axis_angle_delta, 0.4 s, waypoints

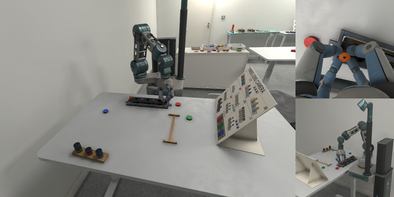R 330 79 52, 0 0 -100, -45 -89 0, 20, tips 0 -19 156, 19 0 157, 0 20 157, -20 0 157. Base. Camera 1165 189 568, -82 -23 -52, -23 97 -7

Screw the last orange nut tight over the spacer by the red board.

position: 0.0 0.0 0.2; rotation: 0.00 0.00 1.00 22.5; gripper: 3.4; thumb: 0.0 -0.8 0.0; index: 0.9 0.0 0.0; middle: 0.0 0.9 0.0; ring: -0.8 0.0 0.0
